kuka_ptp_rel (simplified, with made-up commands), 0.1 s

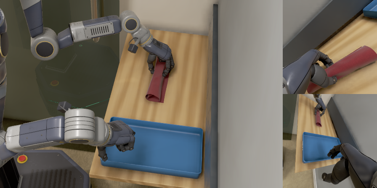R joints 90 18 -66 115 51 -98 -47, 378 -266 150, 0 0 -100, 73 68 0, 55, tips 15 12 124, 24 81 125, 7 82 125, -10 40 66, -22 39 60. L joints -36 17 48 85 5 -59 -26, 541 185 32, 6 -1 -100, -98 17 -6, 30, tips 15 -19 125, 24 -63 127, 7 -65 127, -10 -40 66, -22 -39 60. Torso joints 644. Base. Camera 400 -909 1029, 5 70 -71, 100 -3 4

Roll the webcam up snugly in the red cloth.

R: GRIP(54.2)
L: PTP_REL {A1 1.50, A2 3.02, A3 -0.75, A4 -1.41, A5 -4.04, A6 -4.88, A7 0.36}
L: GRIP(14.9)
L: SET_thumb({thumb_x 0.6, thumb_y -3.9, thumb_z -1.5})
L: SET_index({index_x -0.4, index_y 3.5, index_z -1.2})
L: SET_middle({middle_x 0.1, middle_y -3.3, middle_z -1.0})
